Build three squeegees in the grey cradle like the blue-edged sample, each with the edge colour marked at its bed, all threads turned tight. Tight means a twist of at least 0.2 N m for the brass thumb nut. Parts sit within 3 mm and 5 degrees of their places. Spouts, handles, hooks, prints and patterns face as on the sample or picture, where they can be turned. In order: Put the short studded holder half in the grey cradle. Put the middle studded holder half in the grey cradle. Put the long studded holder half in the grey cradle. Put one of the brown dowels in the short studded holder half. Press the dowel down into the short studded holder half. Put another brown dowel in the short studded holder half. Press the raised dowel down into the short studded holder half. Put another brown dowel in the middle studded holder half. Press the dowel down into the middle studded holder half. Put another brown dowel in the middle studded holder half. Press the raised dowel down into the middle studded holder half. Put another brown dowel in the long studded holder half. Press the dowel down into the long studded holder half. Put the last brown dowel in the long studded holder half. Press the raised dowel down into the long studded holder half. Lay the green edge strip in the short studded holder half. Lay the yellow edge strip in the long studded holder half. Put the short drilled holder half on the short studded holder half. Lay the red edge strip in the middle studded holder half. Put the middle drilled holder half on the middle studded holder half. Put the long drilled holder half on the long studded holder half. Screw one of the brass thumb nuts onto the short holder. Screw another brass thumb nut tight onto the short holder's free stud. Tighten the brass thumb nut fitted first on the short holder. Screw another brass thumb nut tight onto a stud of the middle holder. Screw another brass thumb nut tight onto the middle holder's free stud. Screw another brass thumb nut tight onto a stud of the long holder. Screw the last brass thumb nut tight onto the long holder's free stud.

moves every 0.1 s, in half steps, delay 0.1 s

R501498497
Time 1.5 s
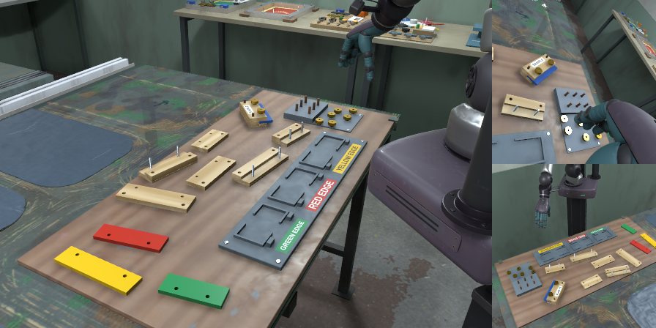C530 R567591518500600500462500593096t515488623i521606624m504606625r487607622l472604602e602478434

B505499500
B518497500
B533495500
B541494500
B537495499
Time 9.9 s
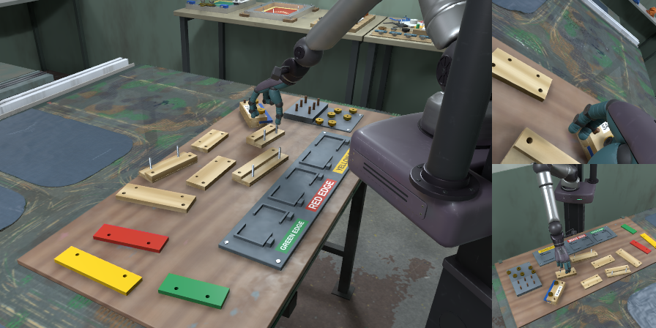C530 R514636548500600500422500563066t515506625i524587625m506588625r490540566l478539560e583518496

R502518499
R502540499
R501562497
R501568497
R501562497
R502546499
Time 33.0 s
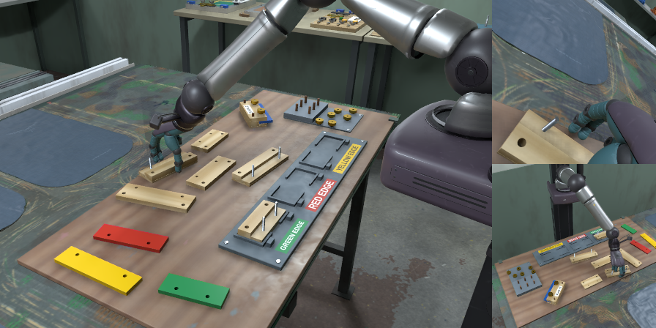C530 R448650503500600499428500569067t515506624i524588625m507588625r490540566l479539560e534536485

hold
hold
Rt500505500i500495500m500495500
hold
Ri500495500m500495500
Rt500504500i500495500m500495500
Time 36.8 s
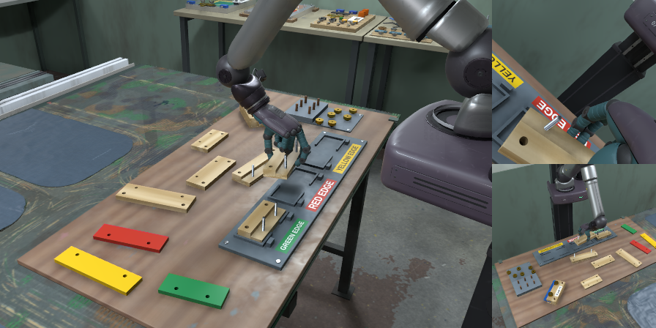C530 R523634479506600494591492459051t515513624i524579625m506579625r490543556l478541551e531511462

R520554496e459544474
R508532499501502502500e474528485
R504514500e488514492
hold
hold
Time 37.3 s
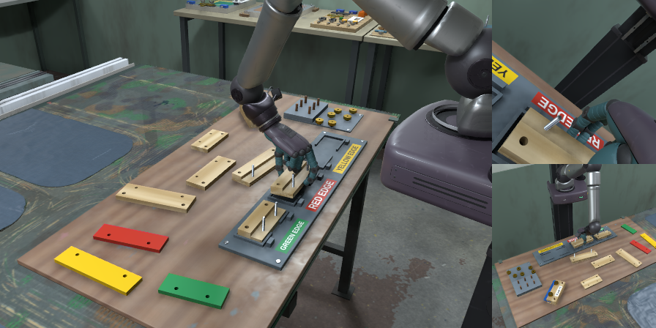C530 R528644478505600494587492452051t515513624i524579625m506579625r490543556l478541551e524518457

hold
R503500501
R505502502497500499500e495508498
R505506502e490514496
R505508502e487516490
R503508503e486516488
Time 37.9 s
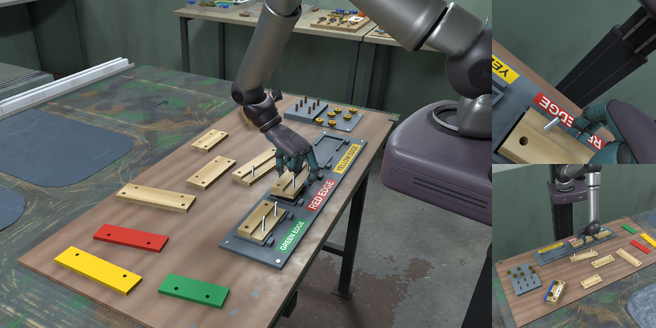C530 R528645478506600493587491452051t515513624i524579625m506579625r490543556l478541551e524519457

R502508504e486516486
R502506504501500502500e487512484
R503508501507500506500e489504479
R504508498510500509500e494494474
R505508496511500511500e497492477
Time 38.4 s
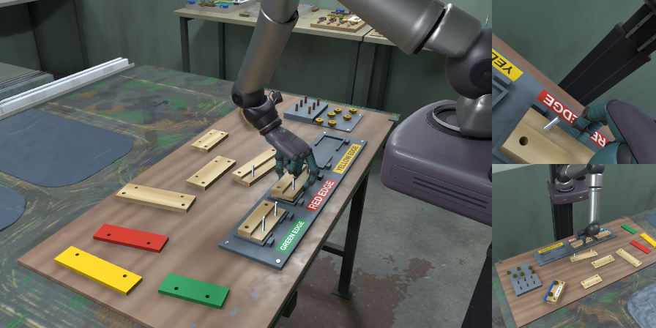C530 R528647479504600494587493452051t515513624i524579625m506579625r490543556l478541551e521521454

R505506496
R506502498504500505500
R504500498
hold
hold
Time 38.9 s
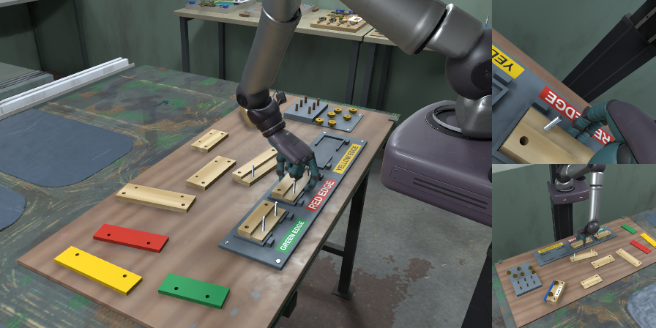C530 R529648478500600498587499452051t515513624i524579625m506579625r490543556l478541551e521520451

Rt500510500i500495500m500495499
Rt500504500i500498500m500498500
Rt500499500i500501500m500501500
Rt500497500i500503500m500503500
Rt500495500i500505500m500505500
Rt500492500i500509500m500509500r500499502l501498502
Rt500495500i500507500m500507500r500498506l500498505
Ri500504500r500498504l501498505
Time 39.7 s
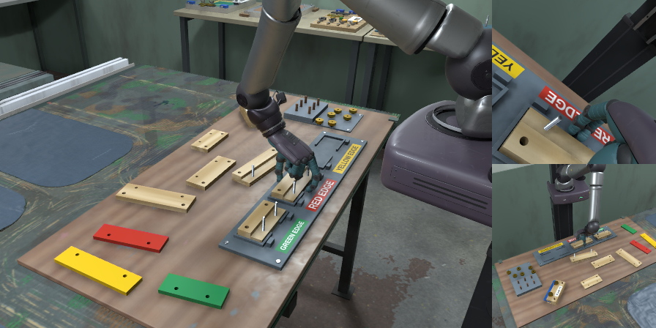C530 R529648478500600498587499452066t514505625i524587626m506587626r490542557l479540552e521520451

Rr500497504l500499503
R503498501r500498504l500500502
R503494501l500500502
R503480501
R503460501r500501502l501500502
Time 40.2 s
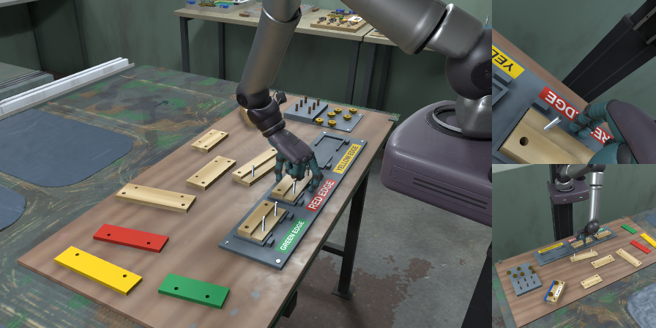C530 R529648478500600498587499451070t514504624i524589626m506589626r490539564l478539557e521520451

R497432508500494500500
R491410515500482500500l500500502
R484416524501452502500l500500501
R480440526503420501500
R481466527502398499500
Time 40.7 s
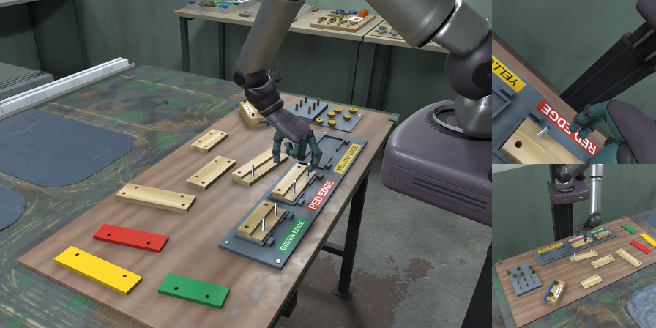C530 R527634481500600498594500465070t514504624i524589626m506589626r490540566l478539560e525511447

R479480528502386499500
R481488527502382499500
R479492528500380500500e510476446
R479496528500380500500e511476450
R479498528501380502500e513478453
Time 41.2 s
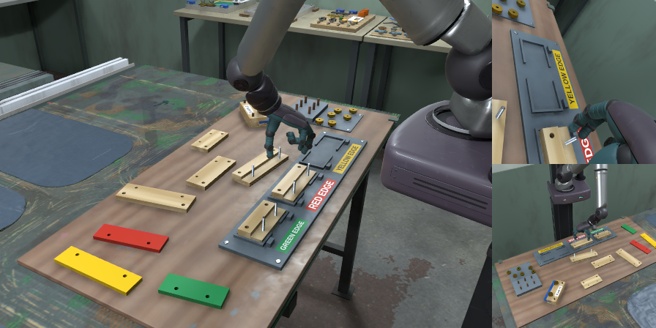C530 R522631486501600499591500541070t514504624i524589626m506589626r490540566l479539560e526506434

R479500526503380501500e512482452
R479500526503380501500e506490448
R479500526501380502500e497504441
R480500526500382500500
R484502524498384501500
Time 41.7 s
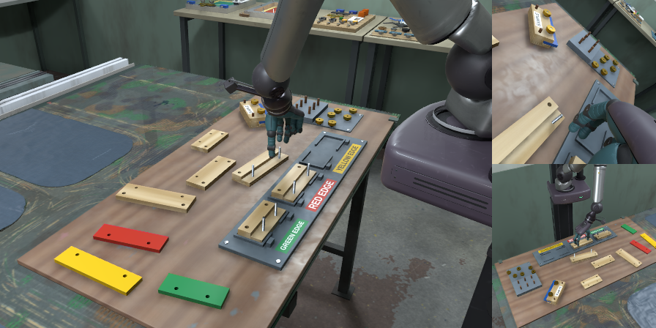C530 R517630493500600500531499595070t514504624i524589626m506589626r490540566l479539560e528502425

R485502521498384501500e439614380
R483500522498384501500
R480496526501382502500
R476500532502386504500e438636507
R474508537502394504500e447612555
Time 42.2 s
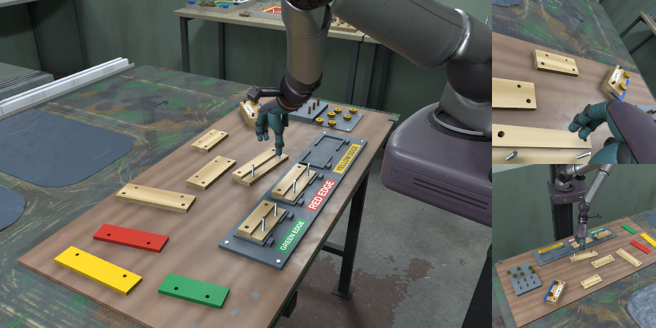C530 R513631497501600499454501589070t514504624i524589626m506589626r490540566l479539560e518521408

R478520535502422504500
R482530529502454504500
R490528517
hold
hold
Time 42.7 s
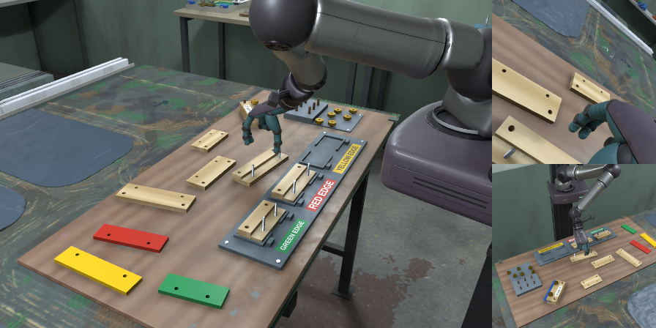C530 R509636503500600500421500562070t514504624i524589626m506589626r490540566l479539560e511538417

hold
hold
R503520503t501502500i500499500m500499500
R503542501t501504500m500498500e492538506
R503562501t501500500i500501500m500500499e489556511
R503568501t500504500i500498500m500497500l500500499e489562511
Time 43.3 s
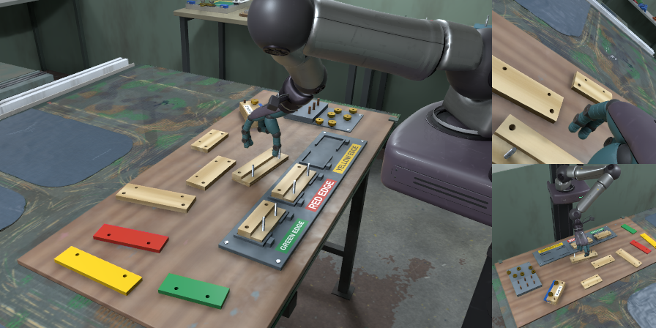C530 R509639503500600500421500561067t515506624i524588626m506588626r490540566l479539560e510541418

R503560501500500500500t500499500i500499500m500499500l501500500e492552512
R503548501m500500501e494544507
R503528501m500501500e497528503
R502514499e499512503
Re500504500
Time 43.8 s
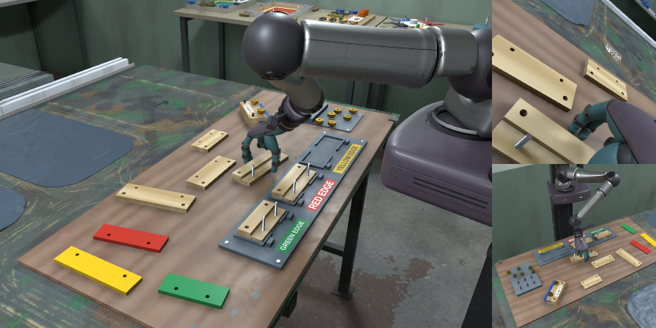C530 R509650503500600500421500561066t515506624i524587626m506588626r490540566l479539559e508551420

hold
hold
Rt500505500i500496500m500495500
hold
Ri500496500m500495500
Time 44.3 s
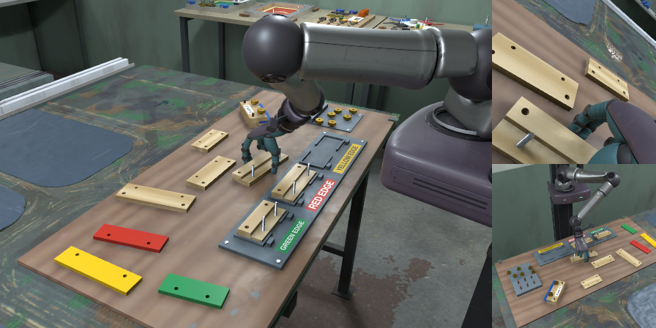C530 R509651503500600500421500561065t515507624i524587626m506587625r490540566l479539559e508551420

Rt500504500i500496500m500495500
Rt500504500i500496500m500495500
Rt500504500i500495500m500495500
Rt500499500i500495500m500500499
Rt500501500i500500499m500499500
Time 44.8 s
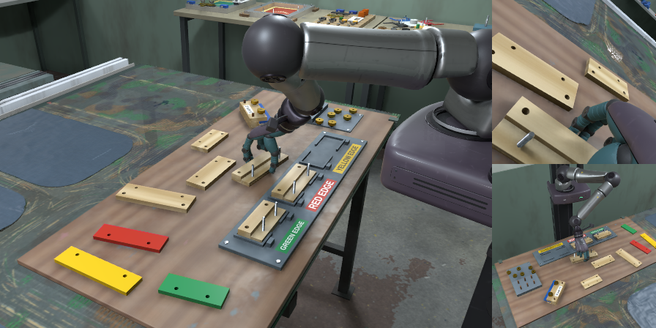C530 R509651503500600500421500561053t515511625i524580626m506580626r490540566l479539559e508551420

Rt500506499i500499499m500497499r500500499l500500499
Rt500512499i500497499m500495499r500500497l500500498
Rt501513499i499495500m500494499l500500497
Rr500500497
R503488501i499494500m500493499r500500497l501501497
R503470501r500500497
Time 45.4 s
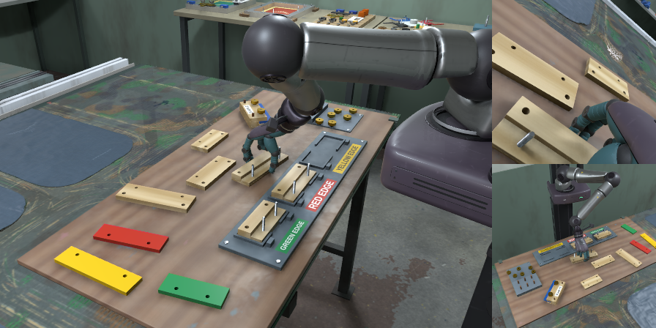C530 R509651503500600500421500561052t515513624i523580625m506580625r490540563l479539557e508551420

R505442502t500512499r500500497l501501498
R510410502r500500497l500500498e512428493
R531398511498498501500e513424505
R560406525497494499500r500501498l500500498e511438532
R592432539495490498500e506466571
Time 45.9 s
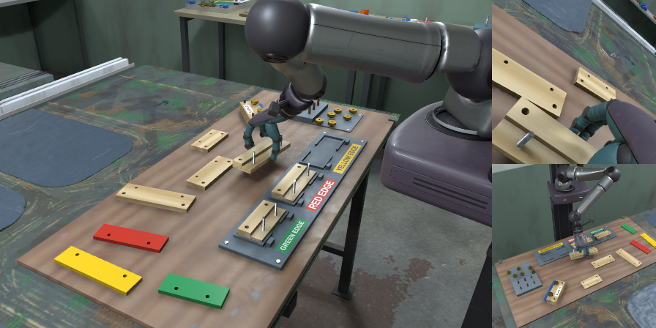C530 R510639504500600500421500561052t515513624i523579625m506579625r490540559l479540553e510542419

R612460551494488496500
R625482556493486494500r499501499l500501499
R630494556493486494500e513520634
R632502555494486496500e519532637
R630510556494486496500r500501499l500501499
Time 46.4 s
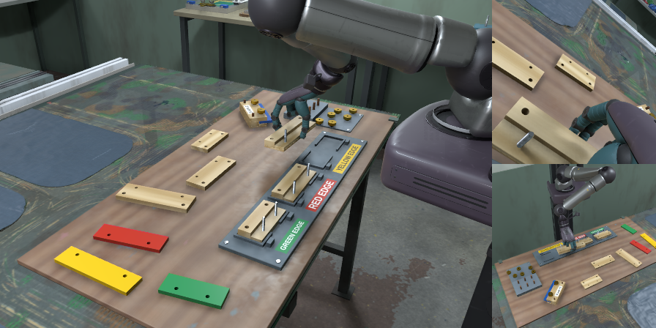C530 R530631513503600497416504555052t515513624i523579625m506579625r490541557l479541551e511539438

R616530549494488496500
R590556538
R559570523e522560573
R531568511
R514550503
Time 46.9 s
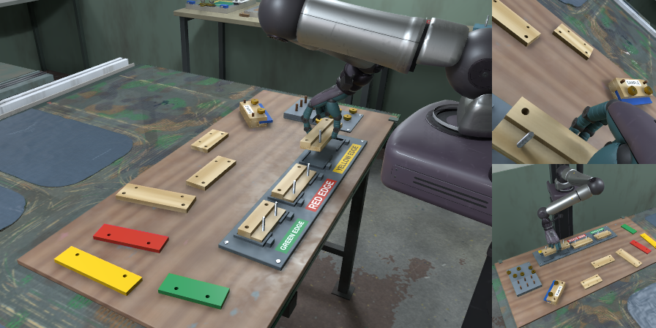C530 R551638523506600494413508548052t515513624i523579625m506579625r490542556l478542551e516548462

hold
hold
R502502499
hold
hold
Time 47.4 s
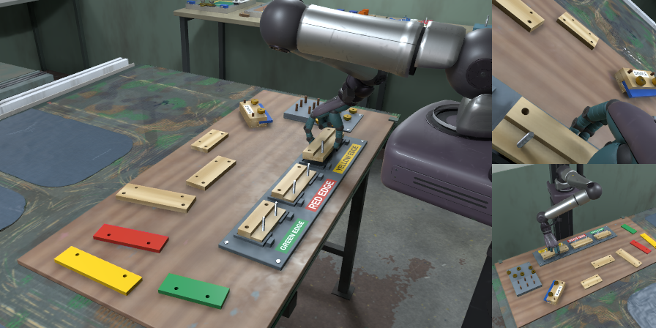C530 R553644523506600494413508548052t515513624i523579625m506579625r490542556l478542551e517552465

R502500499501500502500
R502502499502500504500
R502506499500500504500
R502508499
R500508500
R502508504
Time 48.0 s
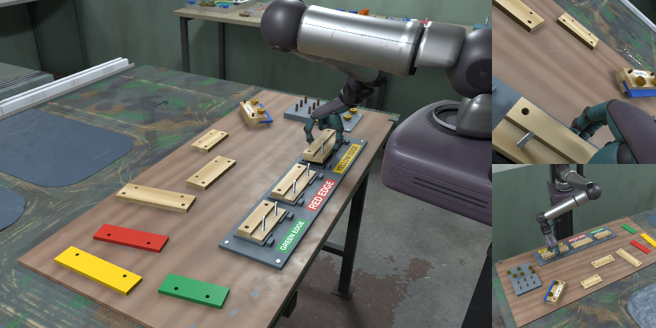C530 R553645523504600494413507548052t515513624i523579625m506579625r490542556l478542551e517553466

R502506504503500503500
R503508501508500508500
R504508498511500511500
R505508496510500509500
R505506496508500508500
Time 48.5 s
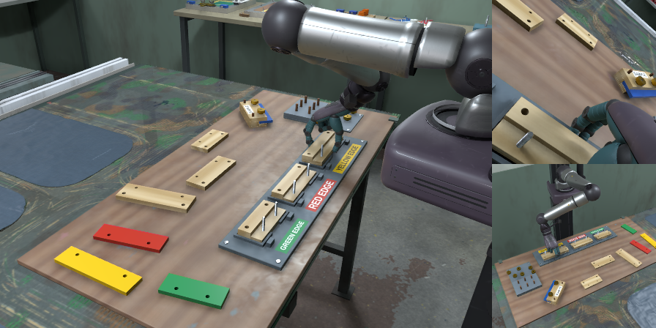C530 R552647523501600496412503548052t515512624i523579625m506579625r490542556l478542551e518554467

hold
hold
hold
hold
hold
Rt500509499i500496500m500495499r500501500
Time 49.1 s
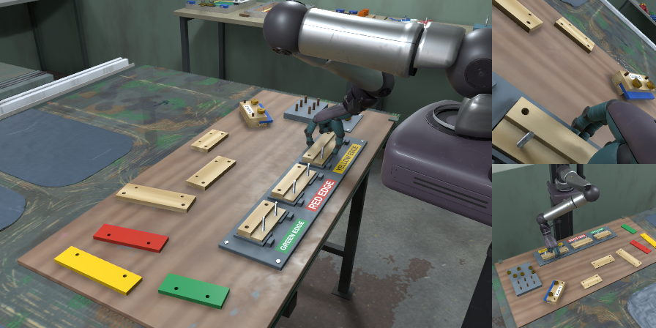C530 R553648523498600500412498548052t515513624i523579625m506579625r490542556l478542551e518555468

Rt500503500i500499500m500498500
Rt500499500i500501500m500501500r500499500
Rt500497500i500503500m500503500r500499500
Rt500495500i500505500m500505500
Rt500492500i500508500m500509500r500499504l501498502
Rt500495500m500507500l501498505
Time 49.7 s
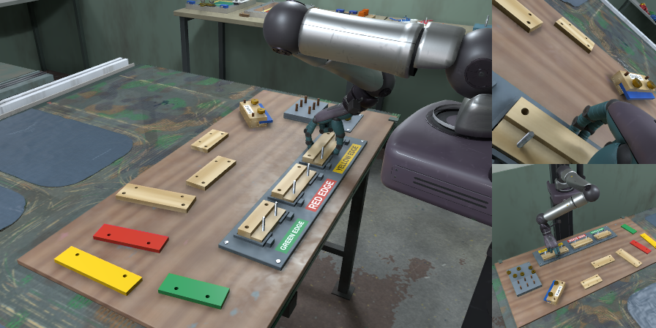C530 R553648523498600500412498548060t515508624i524584626m506584626r490542556l478542551e518555468

Rr500499507l500499504
Rl500499503
R502498499r500500504l500500503
R502494499l500500503
R502482499r500500502l500500503
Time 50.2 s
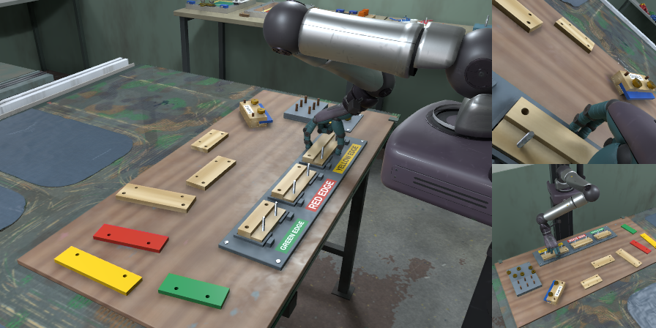C530 R553648523498600500412498548069t515504624i524589626m506589625r490541564l479539557e518555468

R502466499e496482491
R502436499e492464482
R500408500l501500501e494446476
R502388506e496432476
R503384518e504428483
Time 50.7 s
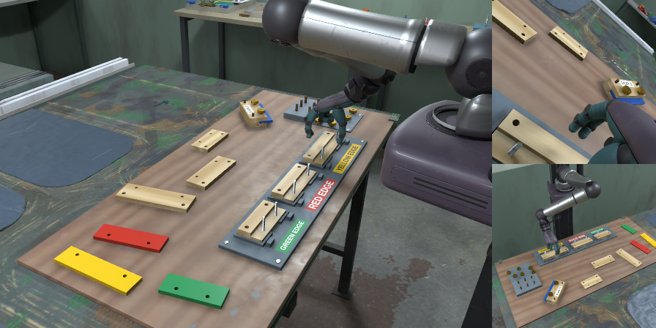C530 R553637523498600500412498548069t515504624i524589626m506589625r490540566l479539559e518550466

R508402540e512448502
R510430561
R512460564
R510480554
R506492534
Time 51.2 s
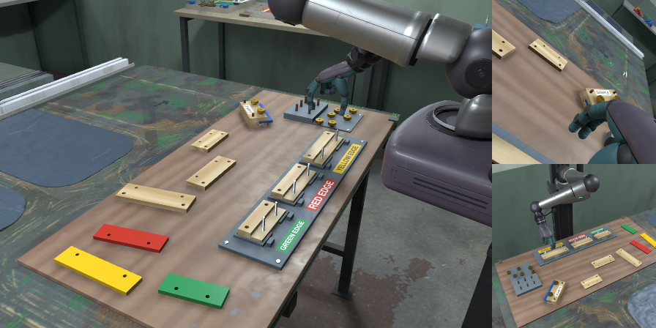C530 R554622532498600500412498548070t515504624i524589626m506589625r490540566l479539559e520540467

hold
hold
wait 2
Ri500501500m500499500
Rt500496500i498505500m499487497
Rt500490500i495511500m498466481
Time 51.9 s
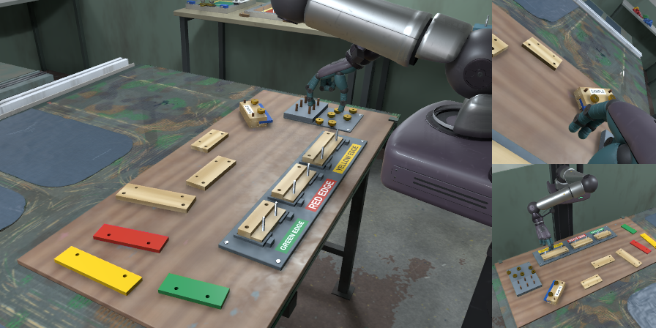C530 R554621536498600500412498548070t515504624i524589626m506588625r490540566l479539559e521540470

Rt500486499i493514499m499460463
Rt500488499i494511498m501470459
Rm501488472
Rt500497499
Rm500499494
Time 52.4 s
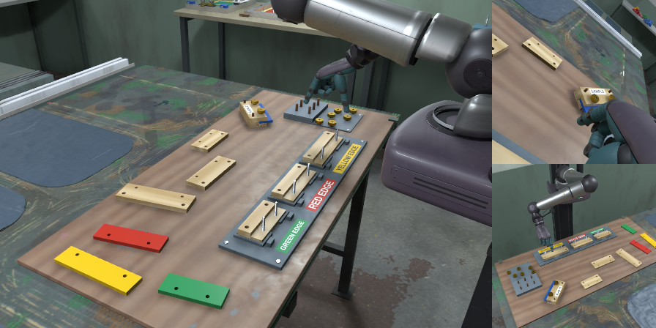C530 R554621536498600500412498548071t515489623i516606624m506544580r490540566l479539559e521540470

Rm500500495
hold
R502502504501502502500
R501506508502506504500
R498510516503512507500e509494511
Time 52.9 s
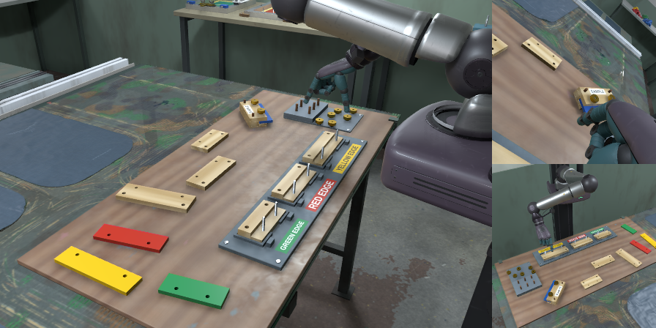C530 R554622536497600500413498549072t515488623i516606624m506544574r490540566l479539559e521540470

R497516523504516514500e515488520
R494520533505522517500e522482526
R495524539505530522500e529480533
R494526548506536526500e533478536
R492526553506544530500e541470541
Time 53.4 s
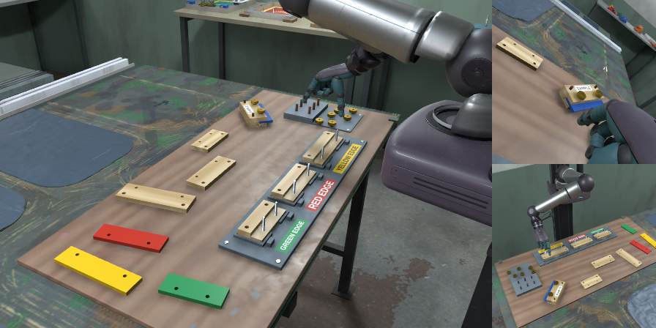C530 R552625542487599503421488560072t515488623i516606624m506544574r490540566l479539559e525538474

R492526560505550533500e549466545
R494526563502558536500e557464548
R496522567501564539500e561462546
R497520566497570545500e568460548
R497514566494576548500e573458545
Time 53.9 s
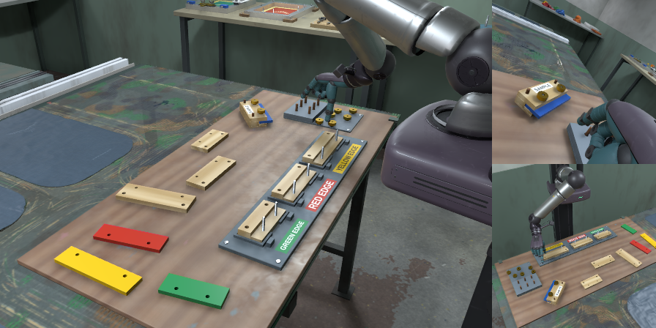C530 R550631555467593514454471584072t515488623i516606624m506544574r490540566l479539559e534531483

R500512563489580550500e581456544
R497506560482582555500e587452542
R494502552475584558500e592452537
R488498544469582561500e596452531
R478498535465574560500e599456528
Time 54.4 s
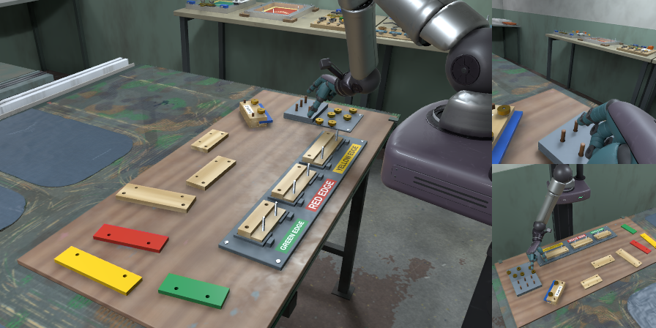C530 R548632568446579529516476596072t515488623i516606624m506544574r490540566l479539559e551523492

R461498527462560553500e602462527
R444498521460536539500e606470525
R428498519462506518500e611482527
R425494523470472495500e615498530
R436488529482444477500e615510530
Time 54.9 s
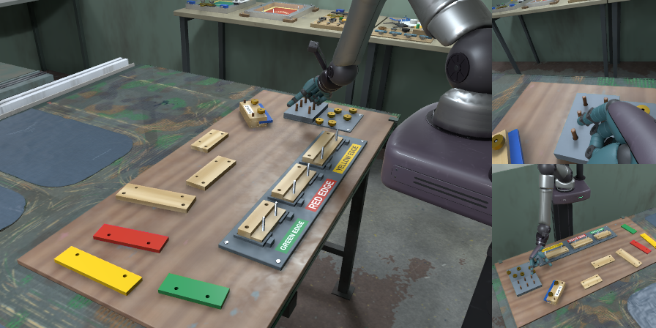C530 R538633573435571527547510588072t515488623i516606624m506544574r490540566l479539559e571516498

R460482534496428465500e609520528
R488478540507422456500e603526524
R514476544517422452500
R535474548521426452500
R552474552522432454500
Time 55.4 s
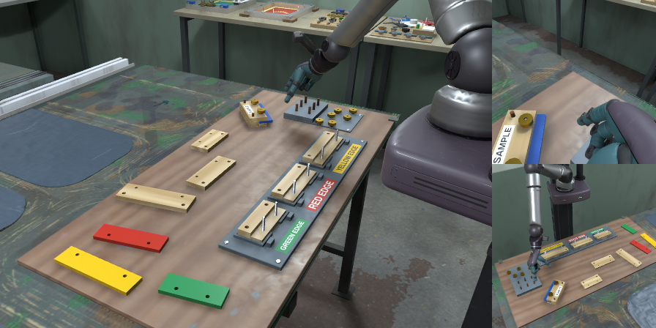C530 R532630580450587498504504600072t515488623i516606624m506544574r490540566l479539559e591519504

R566472553523438456500
R574472552523446458500
R579472549523452462500
R579474543520460465500
R575476538517466469500
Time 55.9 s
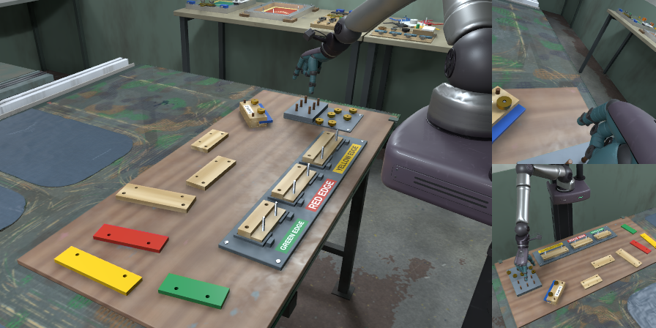C530 R546625590479598498463494593072t515488623i516606624m506544574r490540566l479539559e607524506

R568478532513472473500
R557482526510478478500
R545486518508484484500
R531488511506490489500
hold
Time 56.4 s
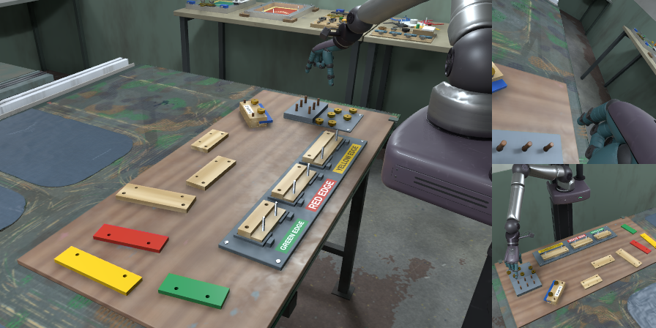C530 R559622597495600504447493584072t515488623i516606624m506544574r490540566l479539559e615528506

hold
hold
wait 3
R498498494
hold
hold
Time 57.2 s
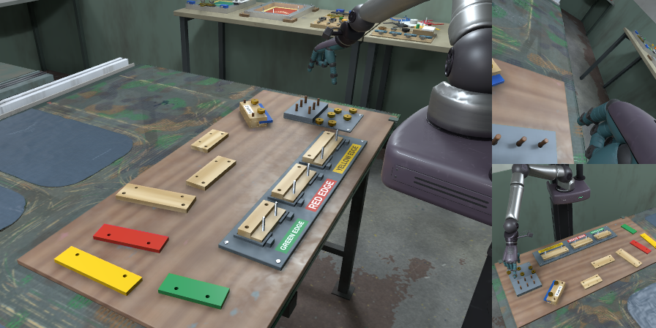C530 R560621598496600505446494584072t515488623i516606624m506544574r490540566l479539559e616528505

hold
hold
R501510502t500515502i499491502
R500526506t500517500i499489502
R502552514t500515497i500488501
R501572519t500511490i500489494
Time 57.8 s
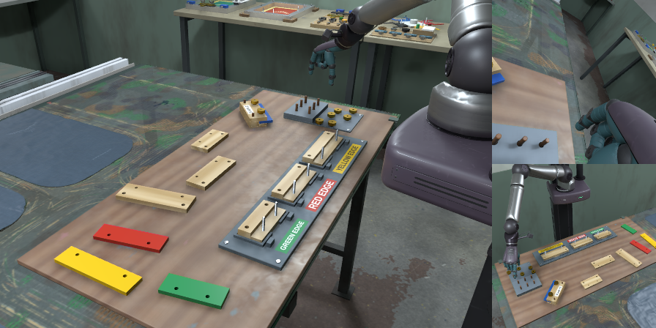C530 R560624598496600505446494584053t515502624i515596626m506544574r490540566l479539559e615529506

R504582520t501512484i500490490
R502580516t501510486i501488483
R502566510t501512491i501489487
R500548504t501510497i501490493
R500528500t501512499i501490498
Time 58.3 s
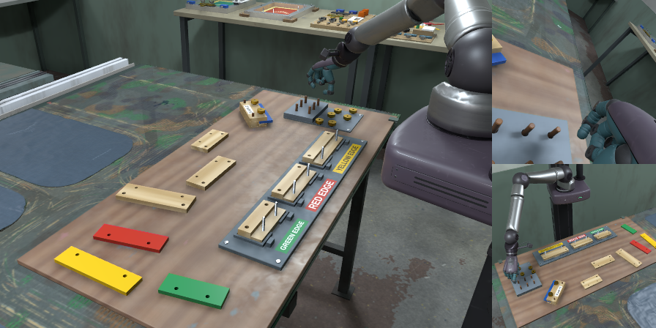C530 R561639602496600505446494584025t516520607i516576608m506544574r490540566l479539559e614542510

Rt501508500i502489500
R501504497i501495500
Rt500502500i500495500
Rt500498499i501493498m500500499r500500499l500500499
Rt500498500i500498500m500500501r500500501l500499500
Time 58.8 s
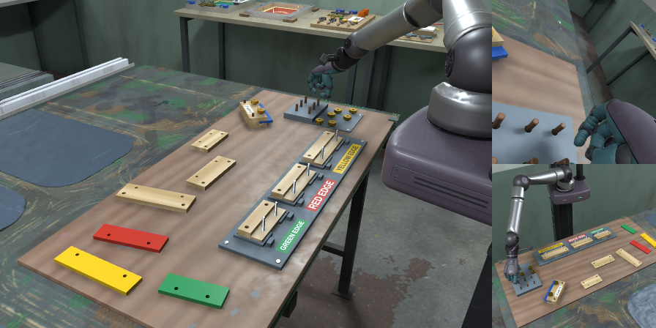C530 R561642602496600505446494584010t517530606i517565608m506544574r490540566l479539559e614545511

Rt500500499i500497499m500500501r499500500l500499500
R501504497t501510496i502491495m500500498r500500498l500500498
R501516497t500502499i500498499m501500500r499500500l500501500
R501524497t500499501i499503501m500500501r500500501
R499528498
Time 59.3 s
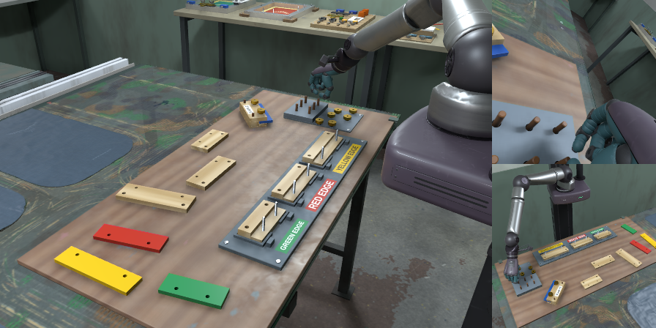C530 R561643602496600505446494584003t518533604i519558605m506543573r490540565l479539559e614545511

R499524498i499504502l500500501
Rt500500501
hold
hold
R501498497
hold
